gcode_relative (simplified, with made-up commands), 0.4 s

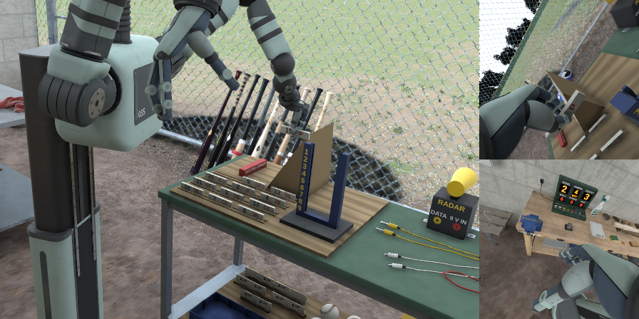R 398 -425 600, 48 -6 -88, -70 -63 -33, 81, tips 13 -10 103, 18 89 104, 3 90 105, -11 90 102. L 420 480 282, -7 7 -100, -38 -92 -4, 4, tips 13 -30 104, 18 -47 105, 3 -46 105, -10 -45 102. Base. Camera 599 -1021 766, -22 90 -37, 96 26 7

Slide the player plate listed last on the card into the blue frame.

T1 G91 G1 X-0.5 Y-0.1 Z0.1
T2 G91 G1 X59.3 Y-57.2 Z32.0 A-3.3 B-2.9 C-3.9 S0.0
